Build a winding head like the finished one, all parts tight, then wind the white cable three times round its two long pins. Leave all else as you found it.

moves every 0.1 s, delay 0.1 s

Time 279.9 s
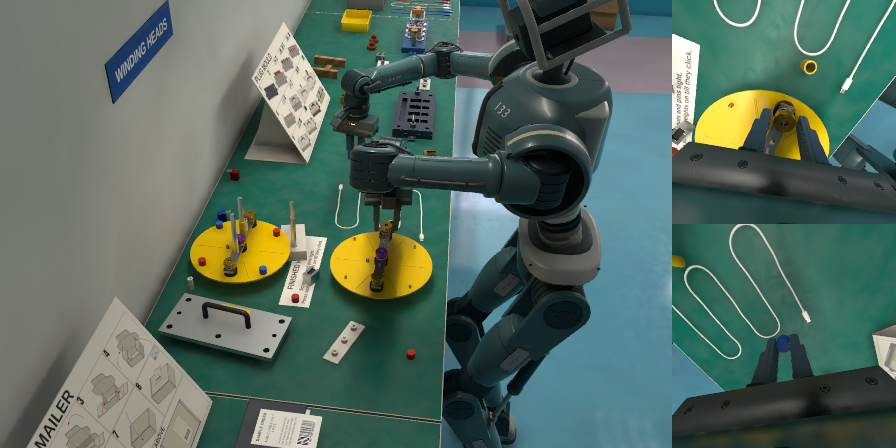C537 R509761659500600500408500539016e571709701 L527770594500600500599500514035e514684527

L500500500500440500500
L499500500500439500500
L499500500500439500500e500501499
L500500500500439500500
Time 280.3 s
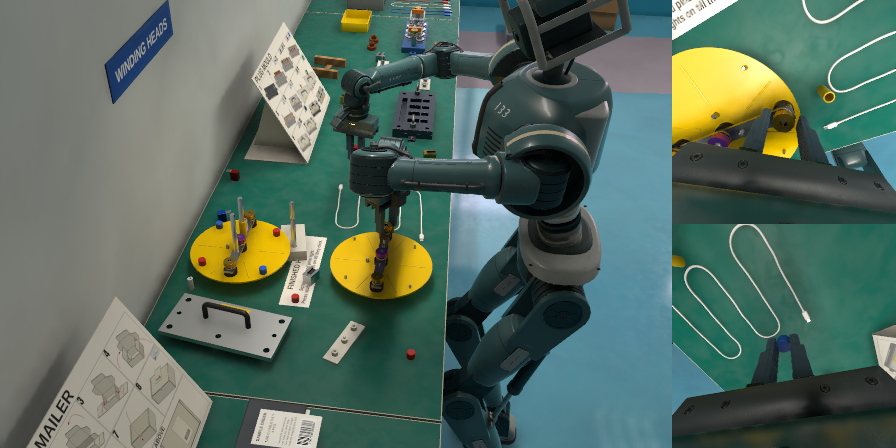C537 R509761659500600500408500539016e571709701 L527770594501600500562500578035e514686526

L500500500500438500500
L500500500500438500500
L500500500500439500500e500501499
L500500500500439500500
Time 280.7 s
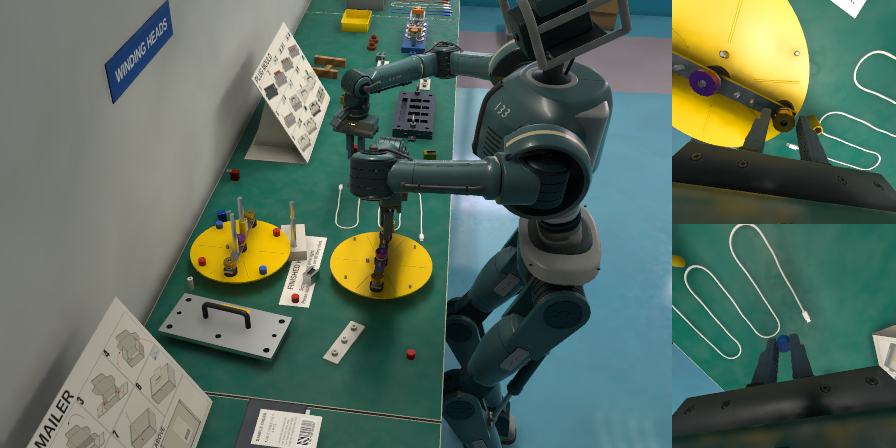C537 R509761659500600500408500539016e571709701 L527770594501600500469500595035e514687525

L500500500500438500500
L500500500500438500500
L500500500500438500500e500502499
L500500500500439500500
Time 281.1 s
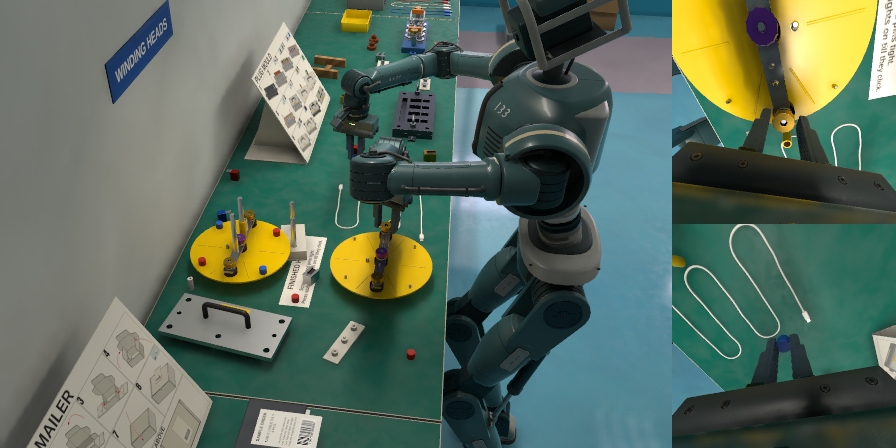C537 R509761659500600500408500539016e571709701 L527770594501600500407501536035e514688525

L500501500500439500500
L500501500499439500500
L500500500499439500500
L500499500500439501500e500503498
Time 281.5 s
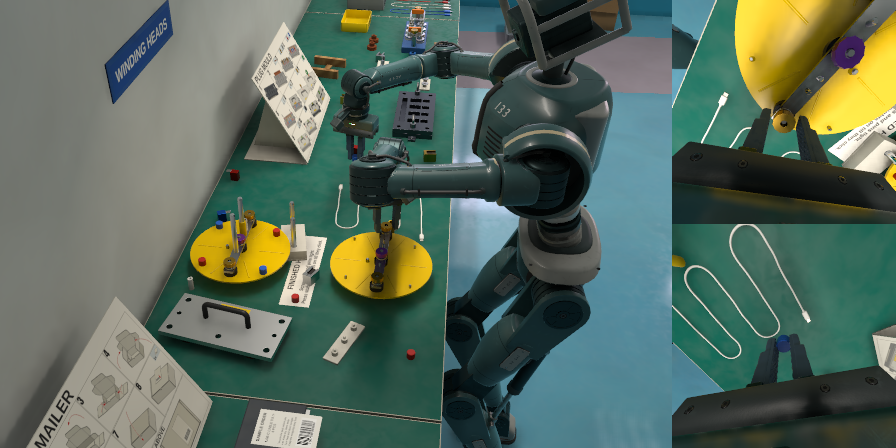C537 R509761659500600500408500539016e571709701 L527770594501600500408501461035e514690524

L500500500500439501500
L500501500500439500500e500502499
L500501500500438500500
L500500500500438500500
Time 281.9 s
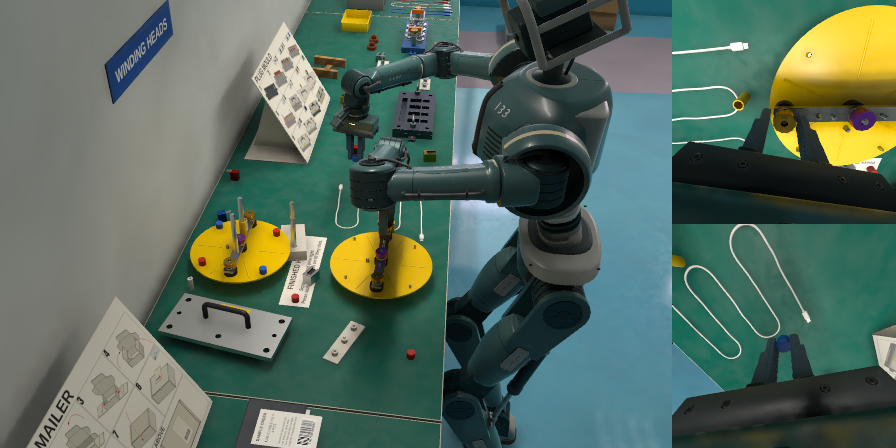C537 R509761659500600500408500539016e571709701 L527770594501600500472500404035e514691524

L500500500500440500500
L500500500500444500465
L500500500500463500500
L500500500500486500500
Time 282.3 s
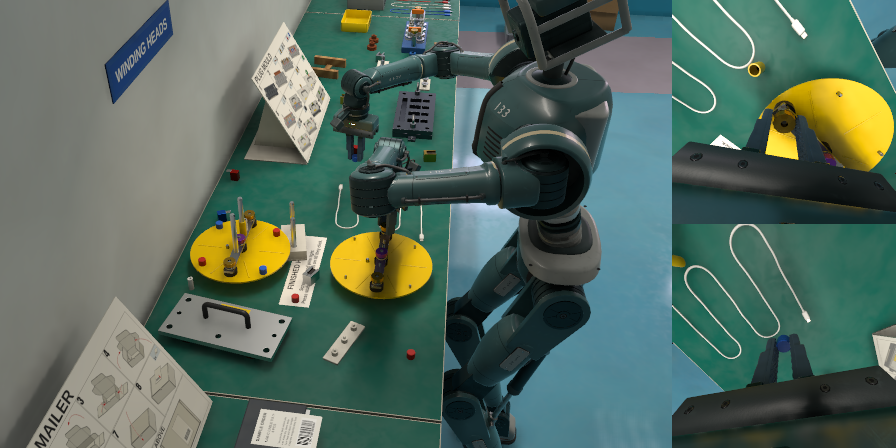C537 R509761659500600500408500539016e571709701 L527770594501600500554500416027e514695523

L500500500500497500500
L500500500500504500500
L500500500500525500500e499493501
L500500500500547500500
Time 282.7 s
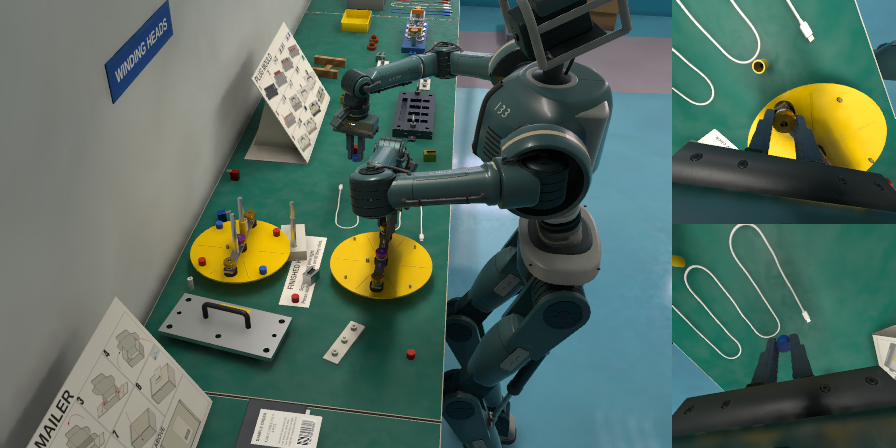C537 R509761659500600500408500539016e571709701 L527770594501600500551500414027e514695523

L500500500500559500500
L500500500500561500500
L500499500500561500500
L500499500500562500500
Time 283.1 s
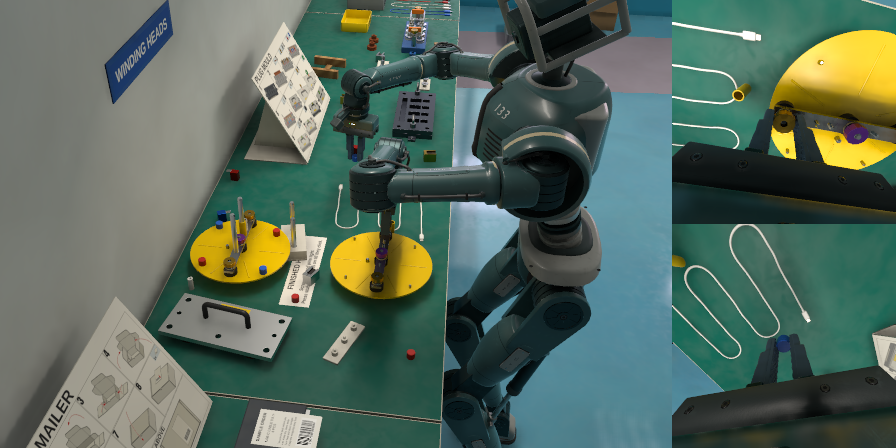C537 R509761659500600500408500539016e571710701 L527770594500600500472500404027e514692524

L500499500500562500500e500493503
L500499500500561500500
L500499500500562500500
L500499500500561500500
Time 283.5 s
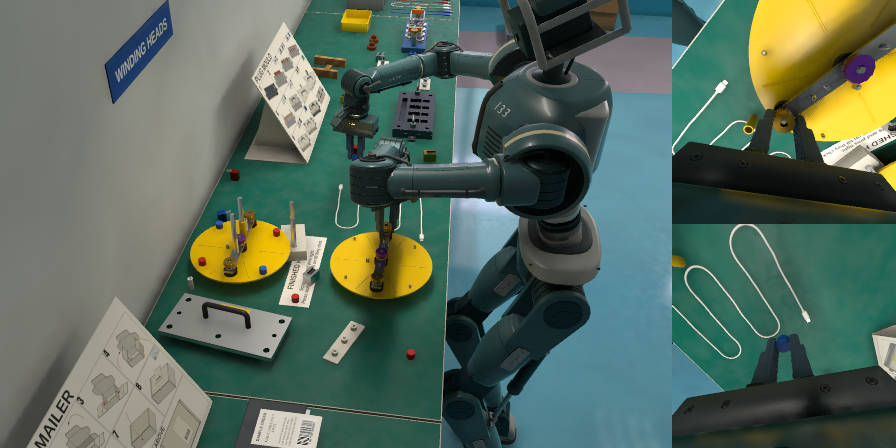C537 R509761659500600500408500539016e571709701 L527770594500600500408500461027e514690524

L500499500500561500500
L500499500500561500500
L500499500500561500500
L500499500500561500500
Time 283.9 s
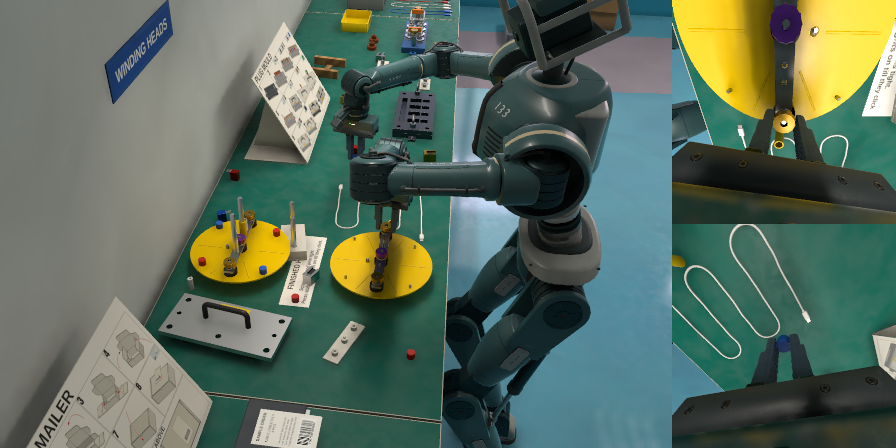C537 R509761659500600500408500539016e571709701 L527770594500600500417500555027e514688525

L500499500500562500500e501494503
L500499500500562500500
L500499500500561500500
L500499500500561500500
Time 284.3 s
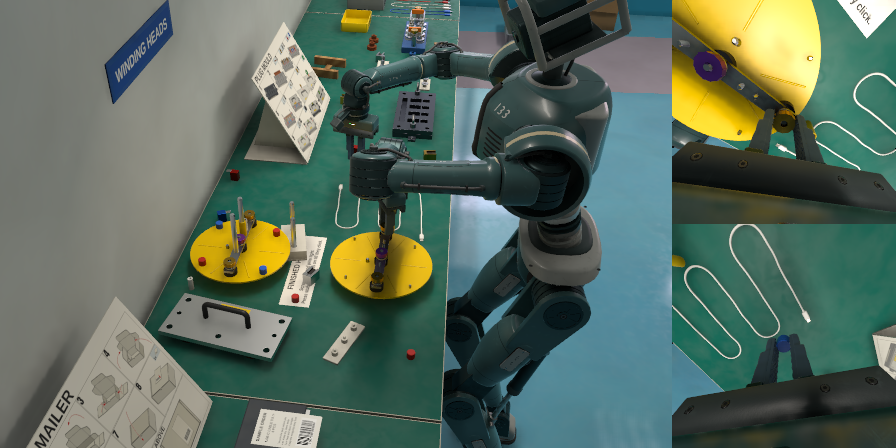C537 R509761659500600500408500539016e571709701 L527770594500600500490500600027e514686526

L500499500500561500500
L500499500500561500500
L500499500500561500500
L500499500500562500500e500495502
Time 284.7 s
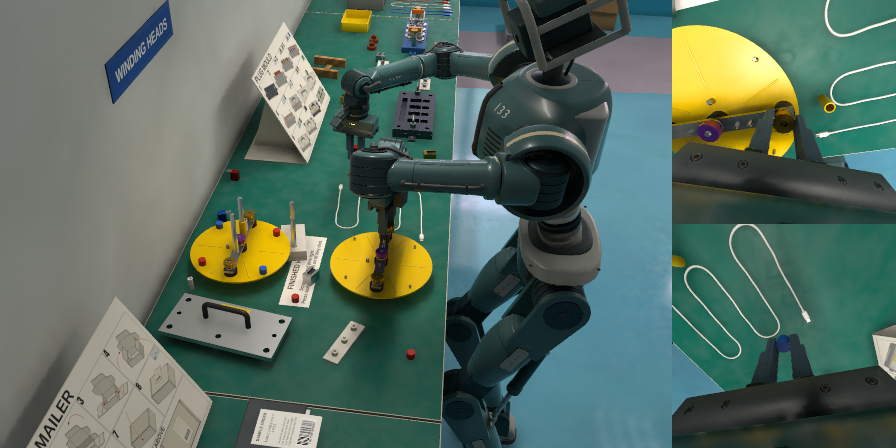C537 R509761659500600500408500539016e571709701 L527770594500600500571500571027e514686526

L500499500500561500500
L500499500500558500510
L500498500500537500508
L500498500500515500500
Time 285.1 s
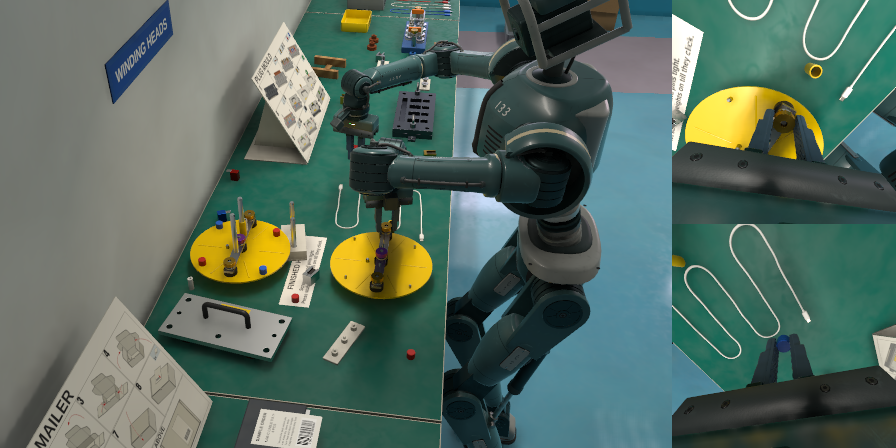C537 R509761659500600500408500539016e571709701 L527770594501600500600499504035e514684526

L500500500
hold
hold
hold
L500500500500475500500
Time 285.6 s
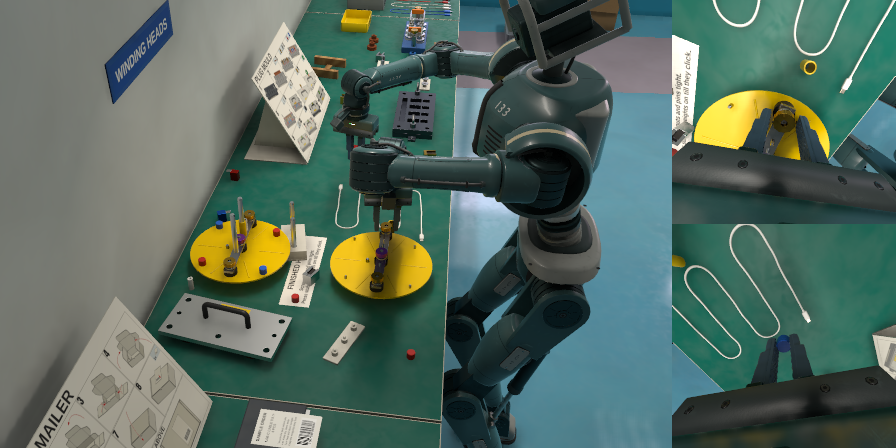C537 R509761659500600500408500539016e571709701 L527770594501600500600499501035e514684526

L500500500500451500500
L500500500500440500500e500501499
L500500500500439500500
L500500500500438500500
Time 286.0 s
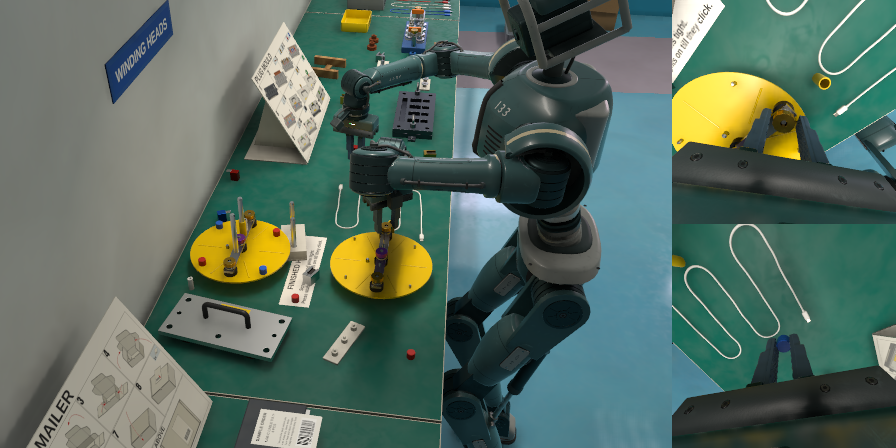C537 R509761659500600500408500539016e571709701 L527770594500600500578500563035e514685526

L500500500500438500500e500501500
L500500499500438500500
L500500500500439500500
L500500500500439500500
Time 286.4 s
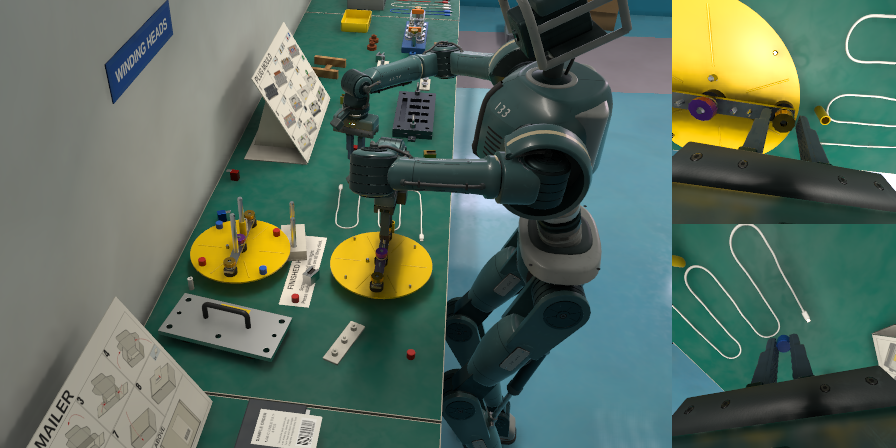C537 R509761659500600500408500539016e571709701 L527770594500600500511500599035e514686526

L500501500500439500500
L500500500500440500500e499502499
L500500500500439500500
L500500500500439500500
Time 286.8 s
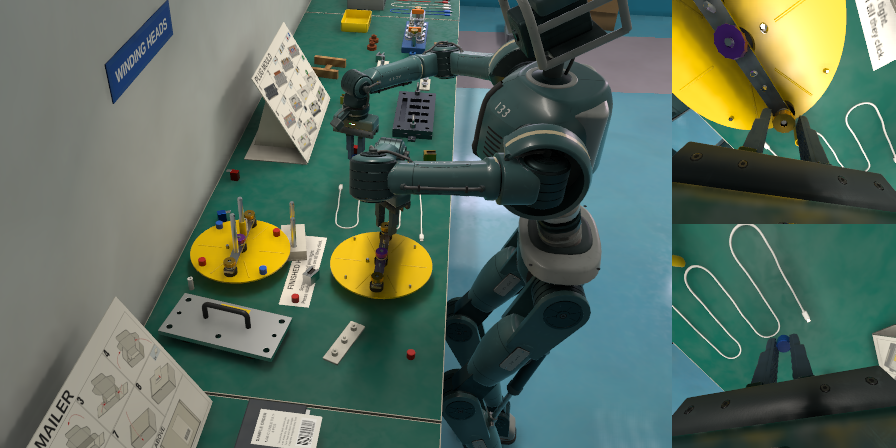C537 R509761659500600500408500539016e571709701 L527770594500600500431500573035e514688525

L500500500500438500500e500503499
L500500500500439500500
L501500500500439500500
L501501500500439500500
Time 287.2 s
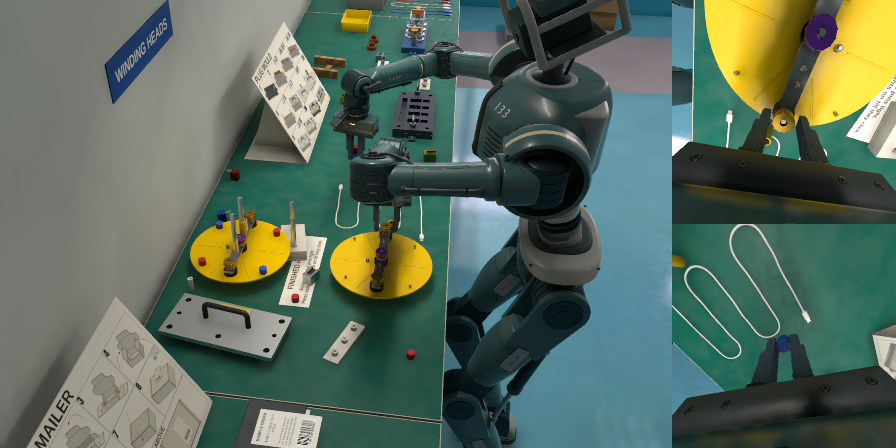C537 R509761659500600500408500539016e571709701 L527770594501600500402501483035e514689524

L500500500500438500500e500503498
L499500500500439500500
L500500500500438500500
L500501500500438500500
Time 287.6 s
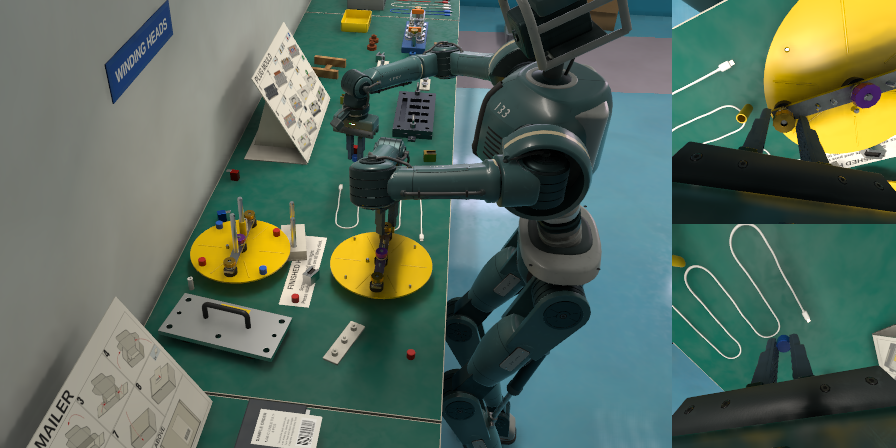C537 R509761659500600500408500539016e571709701 L527770594501600500451501413035e514692524

L500500500500439500500e500503498
L500500500499439500500
L500500500499443500465
L500500500500463500500
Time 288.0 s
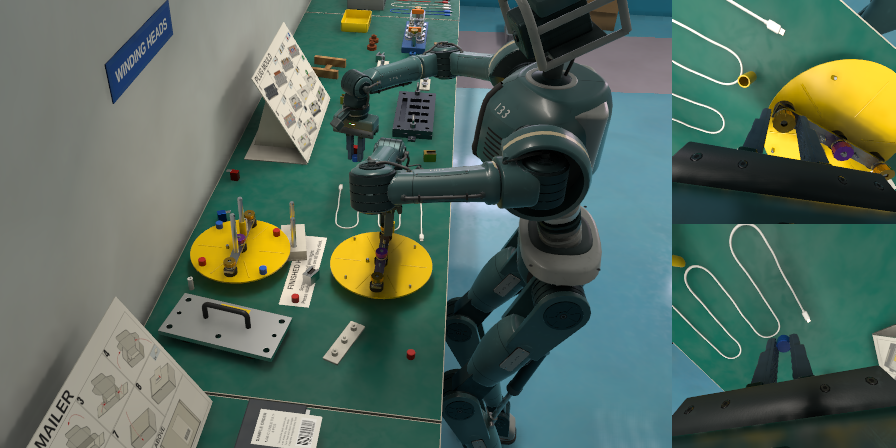C537 R509761659500600500408500539016e571709701 L527770594501600500535500406035e514694523

hold
hold
L500500500500504500500
L500500500500525500500
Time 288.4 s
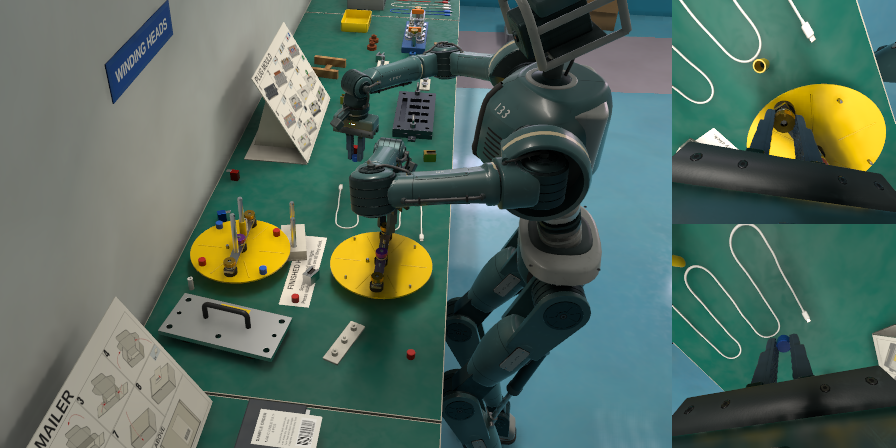C537 R509761659500600500408500539016e571709701 L527770594501600500555500417025e514694523

L500500500500547500500
L500500500500559500500
L500500500500561500500e500493504
L500500500500562500500
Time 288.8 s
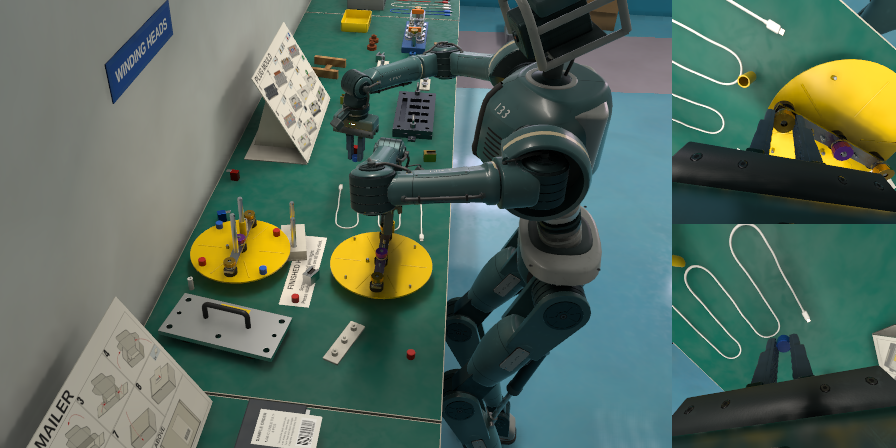C537 R509761659500600500408500539016e571709701 L527770594501600500493500400025e514692524

L500500500500561500500
L500500500500562500500
L500500500500562500500
L500500500500562500500
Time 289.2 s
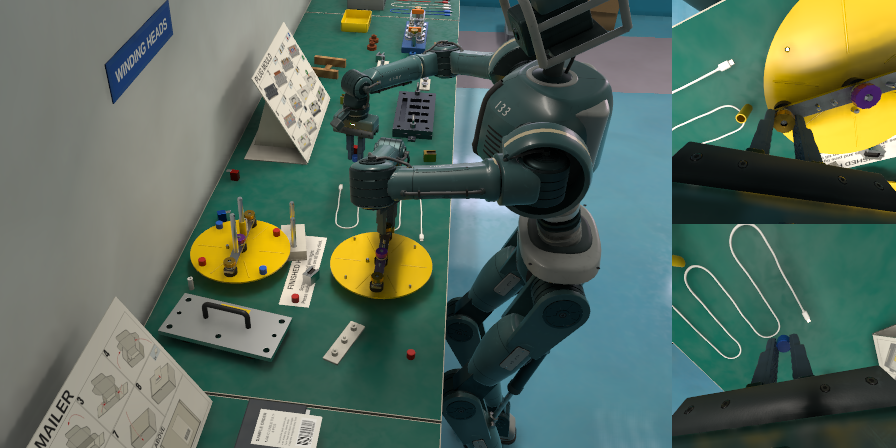C537 R509761659500600500408500539016e571709701 L527770594501600500426500433025e514690524

L500500500500561500500
L500500500500561500500
L500500500500562500500
L500500500500561500500
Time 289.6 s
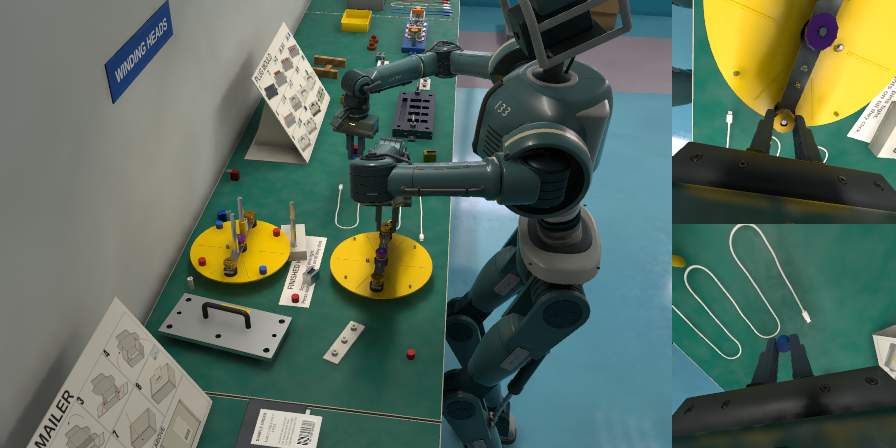C537 R509761659500600500408500539016e571709701 L527771594500600500403500526025e514689525

L500500500500562500500e499493502
L500499500500562500500
L500499500500561499500
L500499500500561500500
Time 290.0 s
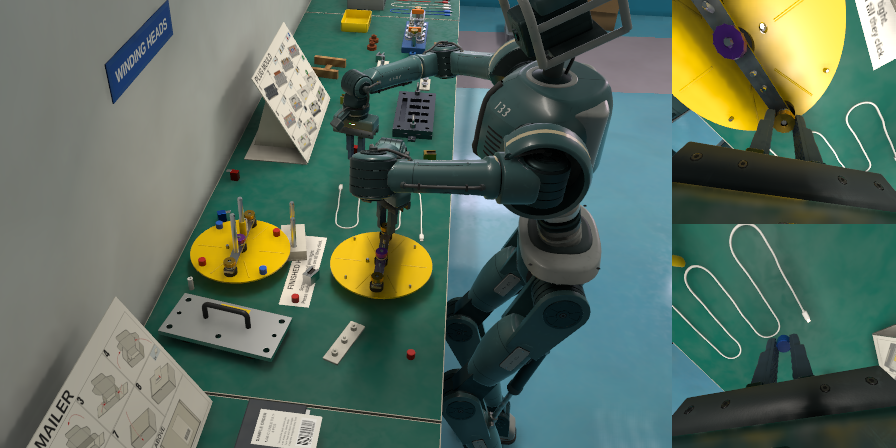C537 R509761659500600500408500539016e571709701 L527771594500600500459500591025e514687526

L500499500500561500500
L500499500500561500500
L500499500500561500500
L500499500500561500500
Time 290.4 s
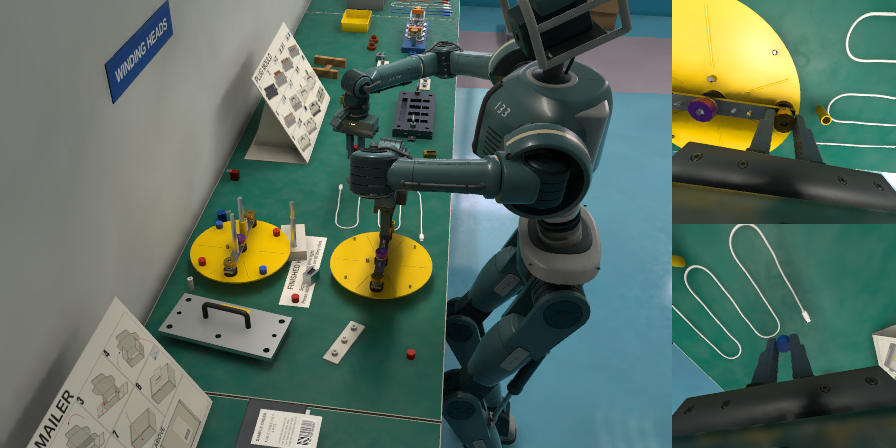C537 R509761659500600500408500539016e571709701 L527771594500600500544500590025e514686526

L500499500500562500500
L500499500500562500500
L500499500500558500510
L500499500500537500500
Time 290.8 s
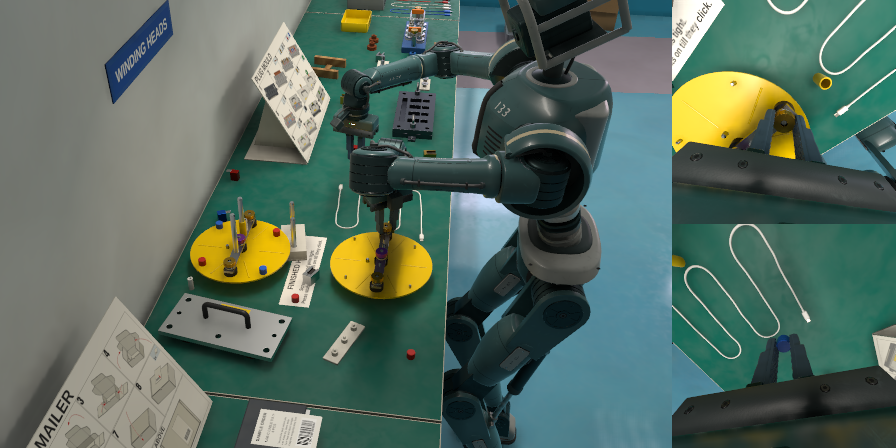C537 R509761659500600500408500539016e571709701 L527771594501600500597499524025e514685526

L500499500500514500500
hold
hold
hold
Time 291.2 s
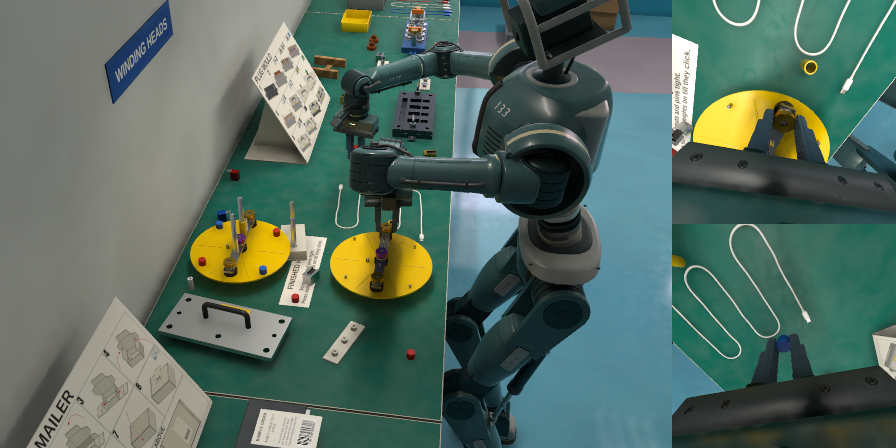C537 R509761659500600500408500539016e571709701 L527770594500600500600500502033e514685526

hold
hold
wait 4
L500500500500477500500e500497500
L500500500500453500500
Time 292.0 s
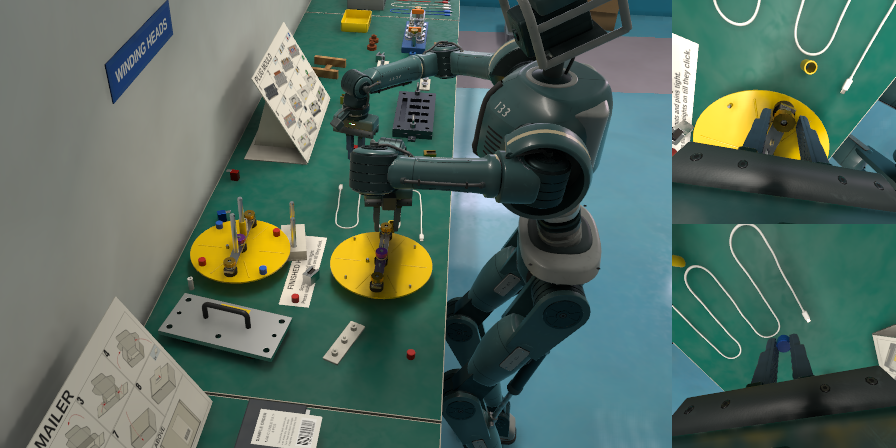C537 R509761659500600500408500539016e571709701 L527770594501600500600499505035e514685526

L501500500500441500500
L501500500500440500500
L500500500500440500500
L499500500500441500500e500502499
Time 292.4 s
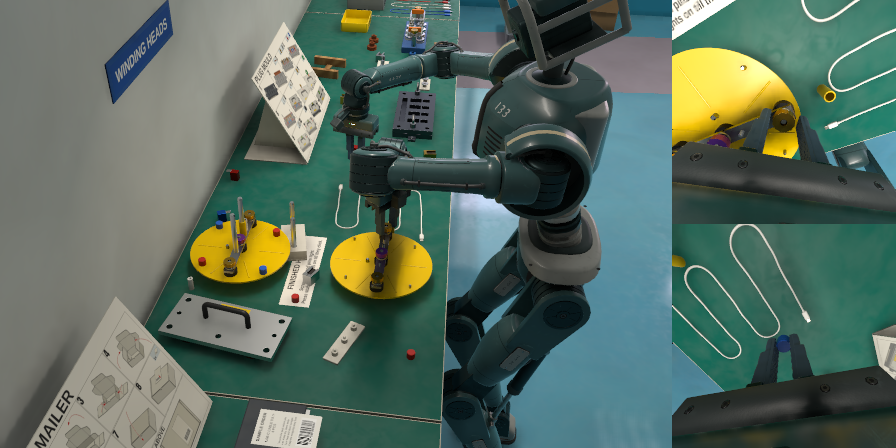C537 R509761659500600500408500539016e571709701 L527770594500600500555500583035e514686526

L500501499500440500500
L500501500500440500500
L500500500500440500500e500501500
L500500500500440500500
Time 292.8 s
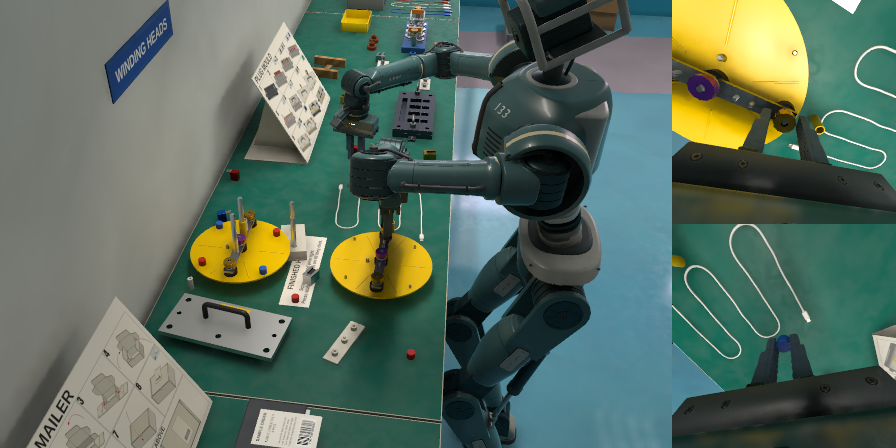C537 R509761659500600500408500539016e571709701 L527771594500600500473500596035e514687526

L500500500500441500500
L500501500500441500500
L500500500500440500500
L500500500500440500500e500501500
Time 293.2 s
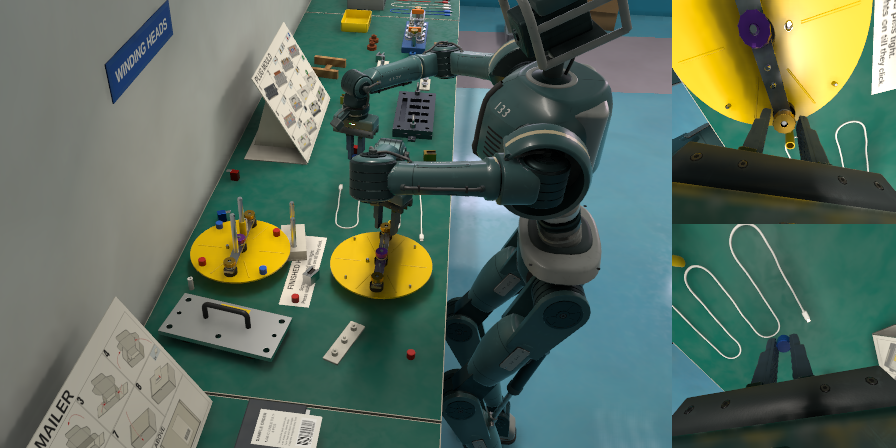C537 R509761659500600500408500539016e571709701 L527771594501600500410501543035e514689525

L500500500500440500500
L500500500500440500500
L500500500500440500500
L500500500500440500500
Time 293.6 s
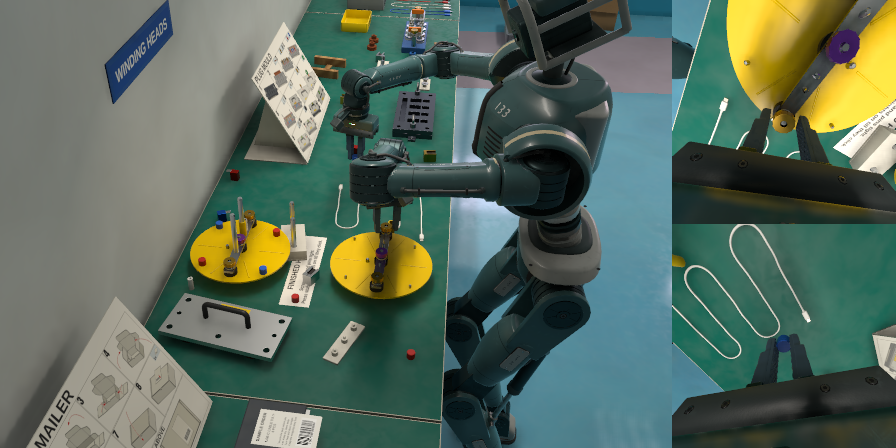C537 R509761659500600500408500539016e571709701 L527771594501600500405501469035e514689524

L500500500500441500500
L500500500500440500500e500502499
L500500500500441500500
L500500500499440500500
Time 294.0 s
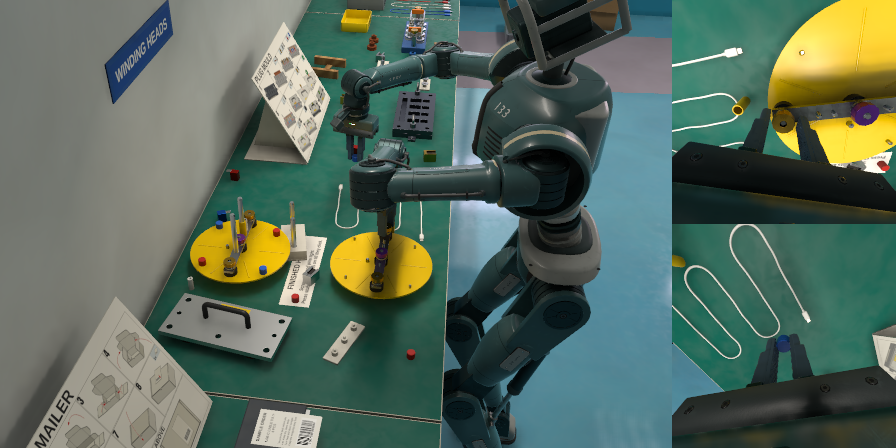C537 R509761659500600500408500539016e571709701 L527771594501600500471501404035e514692523

L501501500499440500500
L500500500500440500500
L500500500500441500500e500504497
L500500499500444500465
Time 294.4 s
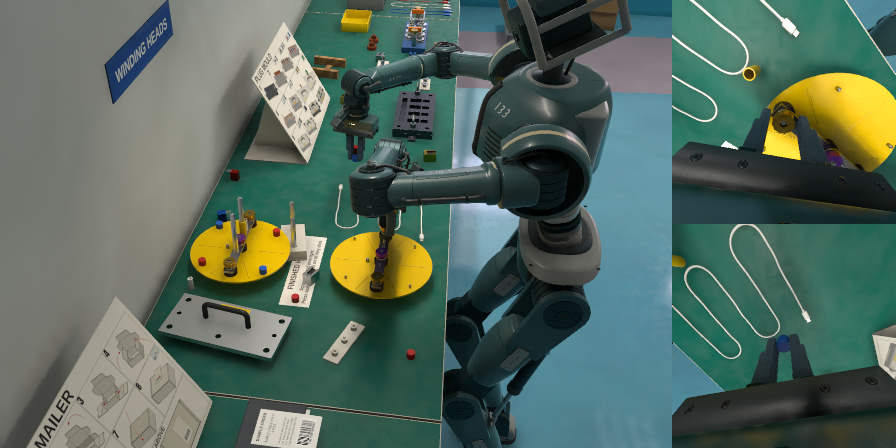C537 R509761659500600500408500539016e571709701 L527771594501600500545500410035e514694523

L500500500500464500500
L500500500500486500500
hold
L501500500499504500500
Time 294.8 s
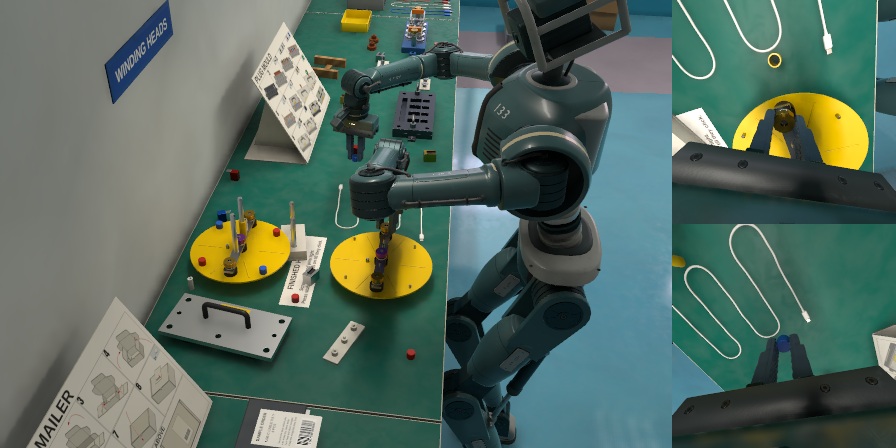C537 R509761659500600500408500539016e571710701 L527771594501600500578500437025e514695522

L501500500500525500500
L501500500500547500500
L501500500500559500500
L501500500500562500500
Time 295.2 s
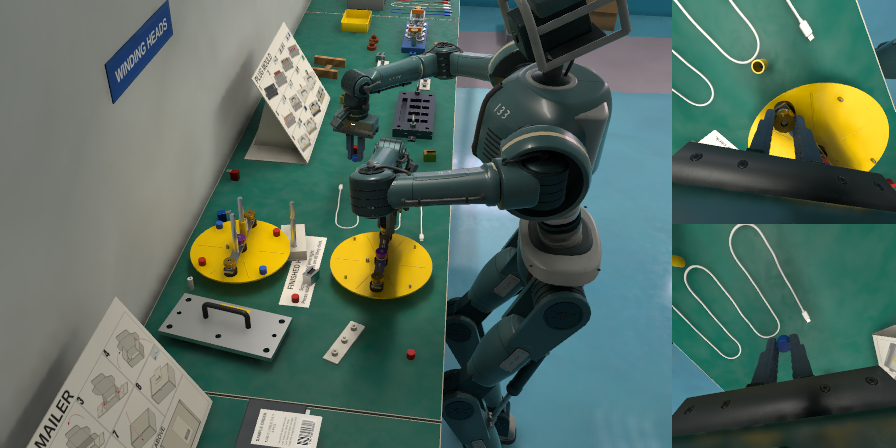C537 R509761659500600500408500539016e571710701 L527771594500600500534500406025e514694523

L501500500500562500500e500492504
L501500499500562500500
L501500499500562500500
L501500499500562500500
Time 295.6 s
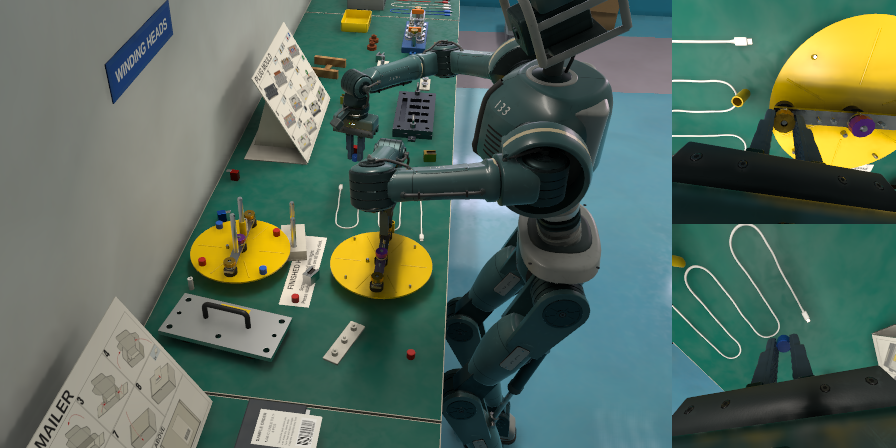C537 R509761659500600500408500539016e571709701 L527771594501600500450500414025e514691524

L501500499500563500500
L501500499500562500500
L501500499500562500500
L501500499500562500500
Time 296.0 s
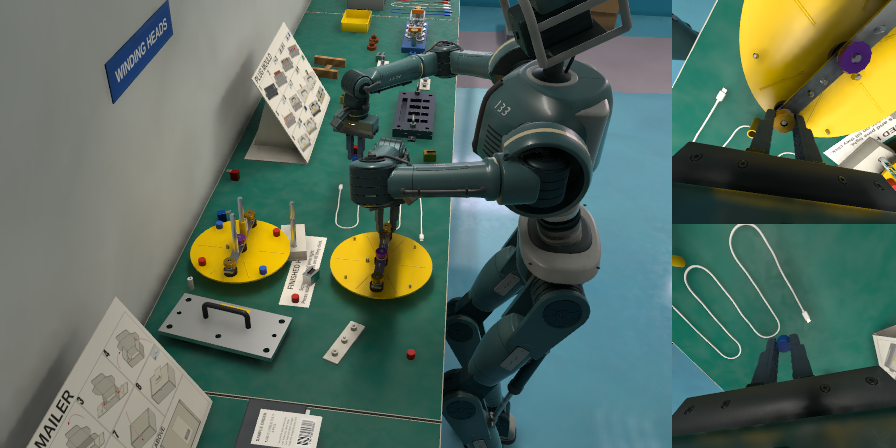C537 R509761659500600500408500539016e571709701 L527771594500600500401500485025e514690525

L500500499500561500500
L500499499500562500500
L500499499500562500500
L500499499500562500500
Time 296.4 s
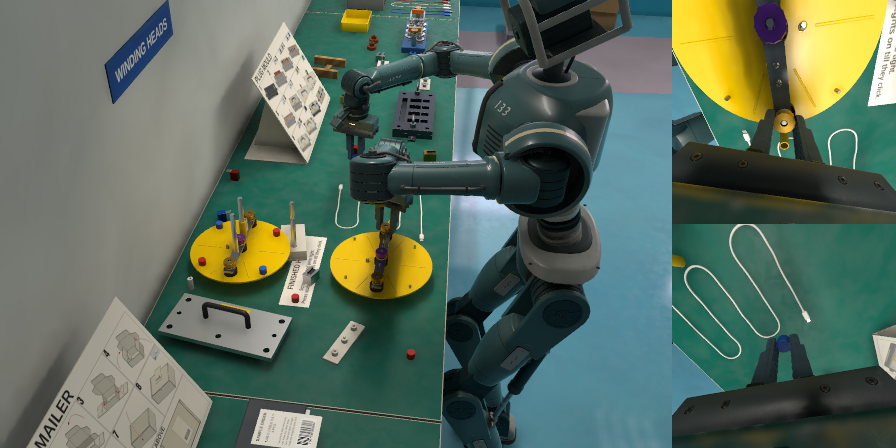C537 R509761659500600500408500539016e571709701 L527771594500600500419500558025e514688525

L500499499500562500500
L500499499500562500500
L500499499500562500500
L500499499500562500500
